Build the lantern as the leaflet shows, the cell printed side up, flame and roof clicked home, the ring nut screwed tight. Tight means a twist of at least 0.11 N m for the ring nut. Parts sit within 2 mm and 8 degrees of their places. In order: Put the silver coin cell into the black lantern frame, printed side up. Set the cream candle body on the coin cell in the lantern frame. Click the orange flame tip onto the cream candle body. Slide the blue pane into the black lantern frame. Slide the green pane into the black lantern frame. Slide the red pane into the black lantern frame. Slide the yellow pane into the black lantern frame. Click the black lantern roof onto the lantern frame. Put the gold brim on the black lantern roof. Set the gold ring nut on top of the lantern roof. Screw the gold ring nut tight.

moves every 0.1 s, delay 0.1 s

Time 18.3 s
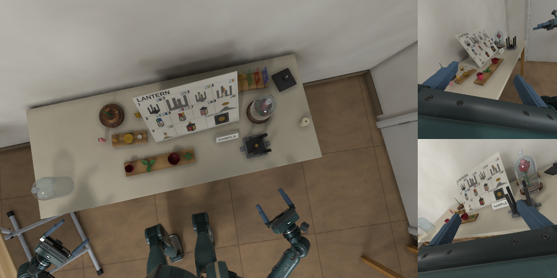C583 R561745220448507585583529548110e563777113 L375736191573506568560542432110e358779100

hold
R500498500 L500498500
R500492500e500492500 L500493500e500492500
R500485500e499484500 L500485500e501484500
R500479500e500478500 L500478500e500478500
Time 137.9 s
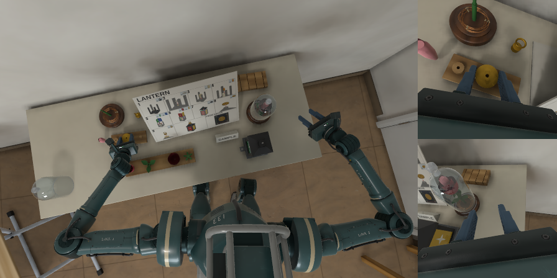C583 R601747305459564565584500554042e658709202 L405781287482575564596500527043e390705188

hold
hold
L507495500501503500500
L515488500501506500500
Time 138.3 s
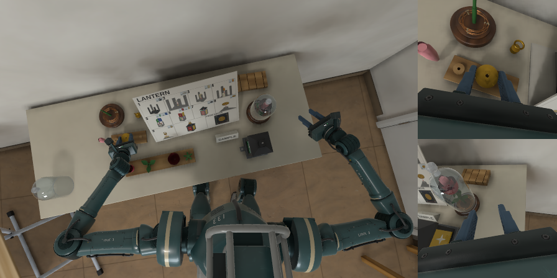C583 R601747305459564565584500554042e658709202 L405779287482575564596500527043e390704187

L526477500500510500500
L535469501500514500500
L541464501500517500500
L543463500500518500500
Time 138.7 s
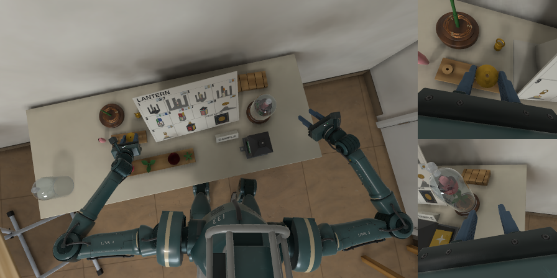C583 R601747305459564565584500554042e658709202 L415770287491574566599500513043e390703185

L544463499500518500500
L544463499500518499500
L545466500500518499500
L546470500500519500500
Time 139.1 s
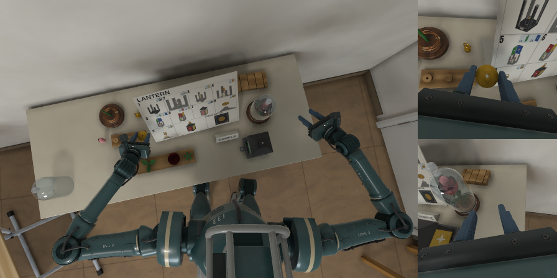C583 R601747305459564565584500554042e658709202 L433754286509575566599500487043e391702185

L547475499500519500500
L547480498500519500500
L546485498500519499500
L546489498500519499500
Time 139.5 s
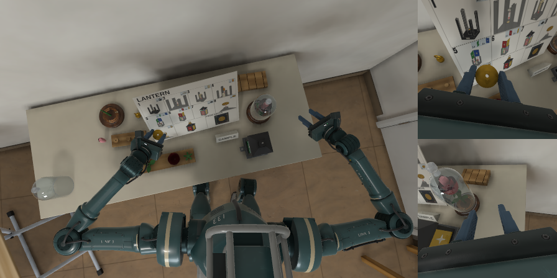C583 R601747305459564565584500554042e658709202 L453743286526575561592500460043e390704194

L546493498500519500500
L546496497500519500500
L546498498500519499500e507505538
L545500497500519499500e510504538
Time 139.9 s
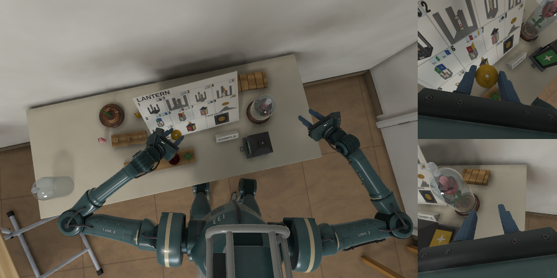C583 R601747305459564565584500554042e658709202 L473739284543575551577500436043e391707208

L545500497500519500500e513503540
L545500497500519500500e516503541
L545500497500519500500
L545500497501519499500
